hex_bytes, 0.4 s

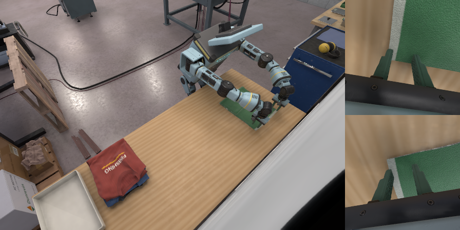R 622 1165 771, 0 100 1, -63 -1 77, 36. L 833 1171 941, 0 100 1, -63 -1 77, 36. Base. Camera 1207, -2 80 60, 100 3 0

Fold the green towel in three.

7FC7F68A9800800800AC47FD7EE89C8077F07FFABB800800800
